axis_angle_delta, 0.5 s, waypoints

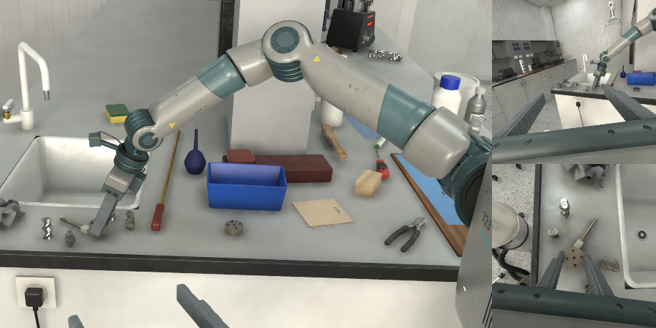R 781 -479 32, 38 -6 -92, -15 -99 0, 43. L 635 99 264, 48 -87 -7, -88 -48 0, 128. Camera 558 683 752, -7 -90 -43, -100 4 7

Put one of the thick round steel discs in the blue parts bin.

right position: -0.3 -0.2 5.9; rotation: -0.17 -0.36 -0.92 1.1; gripper: 3.3
left position: -0.1 0.0 0.0; rotation: -0.43 -0.90 0.05 0.1
